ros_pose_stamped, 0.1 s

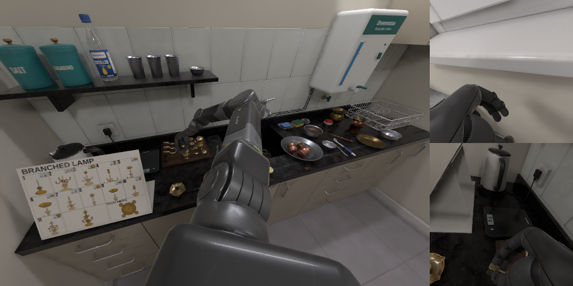R 318 -629 141, -1 35 -94, 100 2 0, 4, tips 15 37 124, 24 56 126, 7 56 125, -10 42 56, -22 42 51. L 269 648 256, 27 -7 -96, -27 -96 0, 30, tips 14 -24 124, 24 -69 126, 6 -69 126, -10 -40 66, -22 -39 59. Base. Head -77 38. Camera 8 -85 666, 18 -77 -62, -97 -22 0
right_pose: {position: {x: 0.3184, y: -0.6291, z: 0.1407}, orientation: {x: -0.688, y: -0.703, z: -0.125, w: 0.130}}
right_gripper: {position: 0.0041}
right_thumb: {thumb_x: 0.0150, thumb_y: 0.0371, thumb_z: 0.1242}
right_index: {index_x: 0.0237, index_y: 0.0562, index_z: 0.1256}
right_middle: {middle_x: 0.0069, middle_y: 0.0563, middle_z: 0.1252}
right_ring: {ring_x: -0.0104, ring_y: 0.0421, ring_z: 0.0561}
right_little: {little_x: -0.0216, little_y: 0.0415, little_z: 0.0509}
left_pose: {position: {x: 0.2690, y: 0.6480, z: 0.2563}, orientation: {x: 0.981, y: -0.133, z: 0.138, w: 0.018}}
left_gripper: {position: 0.0296}
left_thumb: {thumb_x: 0.0144, thumb_y: -0.0243, thumb_z: 0.1243}
left_index: {index_x: 0.0240, index_y: -0.0689, index_z: 0.1256}
left_middle: {middle_x: 0.0060, middle_y: -0.0689, middle_z: 0.1256}
left_ring: {ring_x: -0.0097, ring_y: -0.0399, ring_z: 0.0659}
left_little: {little_x: -0.0216, little_y: -0.0394, little_z: 0.0595}
base: {forward: 0.0000, left: 0.0000, turn_left: 0.000}
head: {pan: -1.346, tilt: 0.663}

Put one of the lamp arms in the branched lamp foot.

right_pose: {position: {x: 0.2970, y: -0.6260, z: 0.1470}, orientation: {x: -0.625, y: -0.760, z: -0.110, w: 0.142}}
right_gripper: {position: 0.0000}
right_thumb: {thumb_x: 0.0182, thumb_y: 0.0619, thumb_z: 0.1136}
right_index: {index_x: 0.0210, index_y: 0.0426, index_z: 0.1197}
right_middle: {middle_x: 0.0056, middle_y: 0.0444, middle_z: 0.1191}
right_ring: {ring_x: -0.0105, ring_y: 0.0420, ring_z: 0.0559}
right_little: {little_x: -0.0211, little_y: 0.0415, little_z: 0.0508}
left_pose: {position: {x: 0.2691, y: 0.6481, z: 0.2562}, orientation: {x: 0.981, y: -0.133, z: 0.138, w: 0.018}}
left_gripper: {position: 0.0299}
left_thumb: {thumb_x: 0.0144, thumb_y: -0.0236, thumb_z: 0.1243}
left_ring: {ring_x: -0.0097, ring_y: -0.0399, ring_z: 0.0655}
left_little: {little_x: -0.0214, little_y: -0.0394, little_z: 0.0595}
head: {pan: -1.343, tilt: 0.663}
